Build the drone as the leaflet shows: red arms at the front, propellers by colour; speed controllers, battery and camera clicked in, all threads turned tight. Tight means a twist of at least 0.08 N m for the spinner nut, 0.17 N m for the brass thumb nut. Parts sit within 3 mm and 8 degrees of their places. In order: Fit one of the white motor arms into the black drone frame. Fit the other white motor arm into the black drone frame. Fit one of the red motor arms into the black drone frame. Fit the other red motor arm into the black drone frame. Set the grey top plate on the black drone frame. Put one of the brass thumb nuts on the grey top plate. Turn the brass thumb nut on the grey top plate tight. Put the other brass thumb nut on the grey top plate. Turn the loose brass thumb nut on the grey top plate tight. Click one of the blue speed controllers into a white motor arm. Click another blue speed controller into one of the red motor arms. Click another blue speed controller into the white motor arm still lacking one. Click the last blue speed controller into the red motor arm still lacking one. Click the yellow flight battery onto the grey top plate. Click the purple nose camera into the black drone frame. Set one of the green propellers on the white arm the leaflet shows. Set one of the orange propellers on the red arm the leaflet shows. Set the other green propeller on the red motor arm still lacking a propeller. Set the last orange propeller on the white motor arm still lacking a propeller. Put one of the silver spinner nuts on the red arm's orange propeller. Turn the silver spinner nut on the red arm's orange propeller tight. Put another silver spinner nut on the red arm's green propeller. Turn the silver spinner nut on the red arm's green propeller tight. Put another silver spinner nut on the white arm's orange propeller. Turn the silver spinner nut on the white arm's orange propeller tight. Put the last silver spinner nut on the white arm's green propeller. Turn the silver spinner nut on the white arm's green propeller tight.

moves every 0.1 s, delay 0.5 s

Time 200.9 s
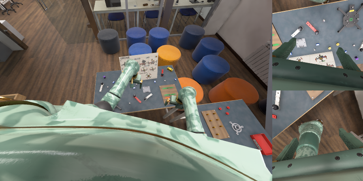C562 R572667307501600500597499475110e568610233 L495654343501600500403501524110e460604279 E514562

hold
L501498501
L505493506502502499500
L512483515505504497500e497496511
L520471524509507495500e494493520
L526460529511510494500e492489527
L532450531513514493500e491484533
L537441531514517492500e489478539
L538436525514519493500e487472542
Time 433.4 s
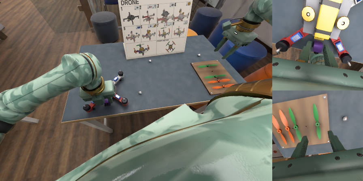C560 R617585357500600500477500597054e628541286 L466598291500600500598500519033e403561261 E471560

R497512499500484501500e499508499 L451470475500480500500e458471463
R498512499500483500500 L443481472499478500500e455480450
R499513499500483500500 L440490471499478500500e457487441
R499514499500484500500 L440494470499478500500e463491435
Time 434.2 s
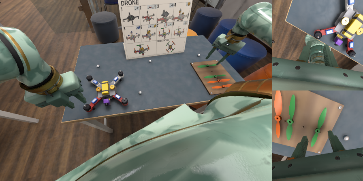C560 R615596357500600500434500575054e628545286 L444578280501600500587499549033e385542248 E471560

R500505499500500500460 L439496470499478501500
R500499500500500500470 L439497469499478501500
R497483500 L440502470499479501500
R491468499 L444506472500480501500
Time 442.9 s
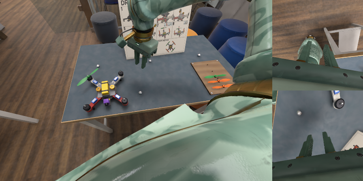C560 R509577331499600501428498569027e581511330 L378580248500600500523500597033e375534176 E471560

R569501495499511498500
R568502493499511499500
R569502490500511499500e522534439
R569502488500512498500e518517438
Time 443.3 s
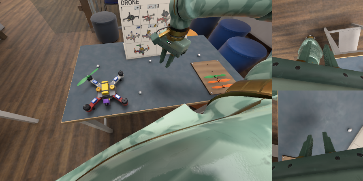C560 R538577332498600501440498580027e609522315 L378580248500600500523500597033e375534176 E471560

R569502485500512498500e514502437
R568503484499511498500e510494440
R568505484499511498500e505489444 Le500499500
R565512485500511498500e500498452
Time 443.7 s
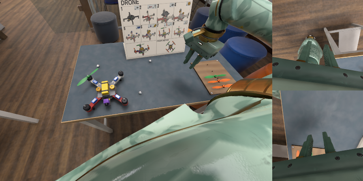C560 R566578330498600500453499588027e625543292 L378580248500600500523500597033e375534176 E471560

R560522486500511499500e495515462 Le500502501
R547530489500509499500e492525473
R528533493500506499500e491528486
R513527496
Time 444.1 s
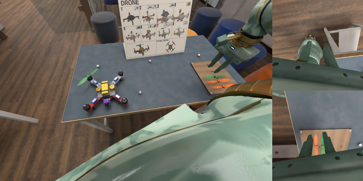C560 R594580325498600500469499595027e631547266 L378581248500600500523500597033e374534176 E471560

R504513499500501499500
R501504499
hold
hold
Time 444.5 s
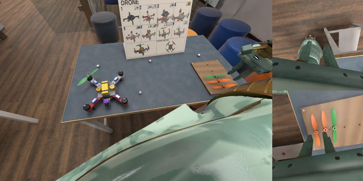C560 R618588319498600500483499599027e630551250 L378580248500600500523500597033e374534176 E471560

R501509499500501499500
R501518498
R501521499
R501518499
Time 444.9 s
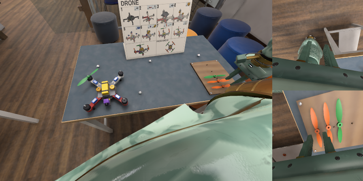C560 R621596318499600500486500599027e628558248 L378581248500600500523500597033e374534176 E471560

R500513500
R500509500e500500498
Re501498498
hold
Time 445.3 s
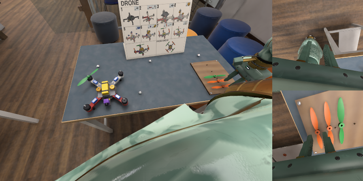C560 R621599318500600500486500599027e627560247 L378581248500600500523500597033e374534176 E471560

hold
R500500499500500500480
hold
hold
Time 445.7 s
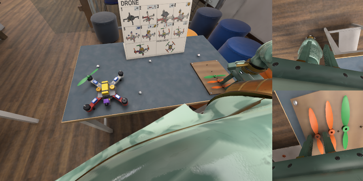C560 R621605318500600500486500599027e626563247 L378581248500600500523500597033e374534176 E471560

hold
R500497500
R497484501500501500500
R492469502500502500500
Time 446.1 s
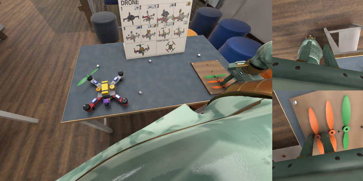C560 R621605318500600500486500599015e626563246 L378580248500600500523500597033e375534176 E471560

R478465503500504500500e511469509
R464469506500505500500e510472517
R454478508500506500500e507476524
R450486509499506501500e506478531
R447491509499506501500e505481535
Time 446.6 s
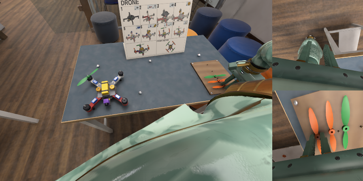C560 R621603318500600500487500599014e627560246 L378580248500600500523500597033e374534176 E471560

R447494509500506501500e502484539
R447495510501506501500e498485545
R446496510500506501500e495486549
R446496509500506501500e490486553
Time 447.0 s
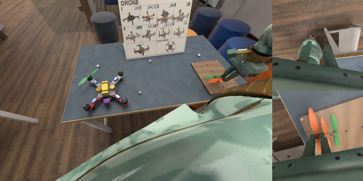C560 R608590320501600501494499600014e631548253 L378581248500600500523500597033e374534176 E471560

R446496509500506500500e485488556
R446495508500506500500e480489557
R447496506500506501500
R446496503501506501500
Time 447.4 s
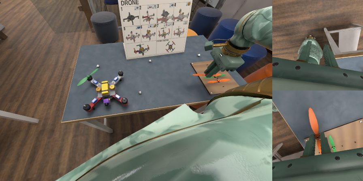C560 R586587325501600500503500600014e632541269 L378581248500600500523500597033e374534176 E471560

R446496499501506501500
R446496495500506501500
R447496492500506501500e458489543
R448496488500506500500
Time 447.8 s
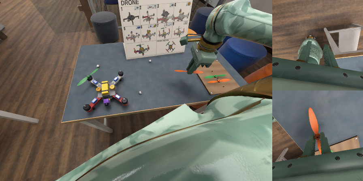C560 R563585328501600500511500599014e626535293 L378580248500600500523500597033e375534176 E471560

R448495484501506500500
R449496480500506501500
R451496478500507501500
R452496477500507501500
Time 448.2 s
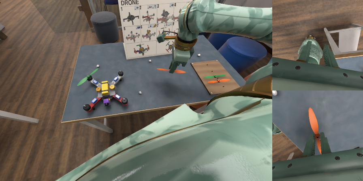C560 R541583328501600501520499598014e611532314 L378580248500600500523500597033e375534176 E471560

R451496476500506501500
R451497476500506501500
R451497476501506501500
R451496476501506501500
